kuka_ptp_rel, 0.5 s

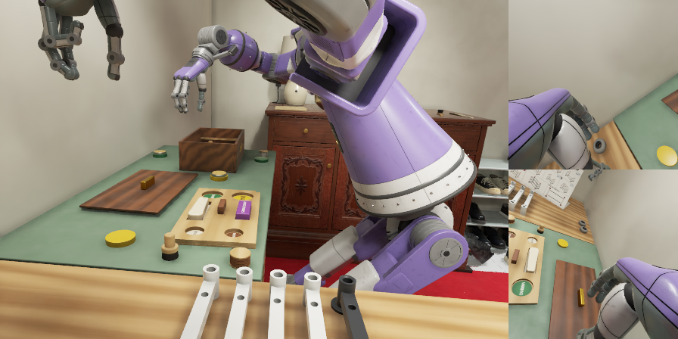R joints 99 74 -55 128 98 -68 -6, 418 -184 979, 0 1 -100, 52 85 0, 47, tips 15 15 125, 24 78 126, 7 78 125, -10 40 66. L joints 147 82 -86 127 85 -84 44, 441 297 1072, 0 0 -100, -100 2 0, 45, tips 15 -9 125, 21 -71 127, 4 -67 126, -10 -40 66. Torso joints 361. Base. Camera 170 769 1072, 6 -96 -27, -100 -8 4

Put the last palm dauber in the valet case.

R: PTP_REL {A1 0.66, A2 -17.51, A3 -5.76, A4 7.43, A5 -20.53, A6 -3.82, A7 31.44}
R: GRIP(30.4)
R: SET_thumb({thumb_x 0.2, thumb_y 3.0, thumb_z -0.5})
R: SET_index({index_x -0.6, index_y -4.0, index_z -0.4})
R: SET_middle({middle_x 0.0, middle_y -2.9, middle_z -0.4})
R: SET_ring({ring_x 0.0, ring_y -0.6, ring_z 1.7})
L: PTP_REL {A1 0.10, A2 -0.05, A3 0.07, A4 0.05, A5 0.06, A6 -0.12, A7 0.08}
L: GRIP(44.5)
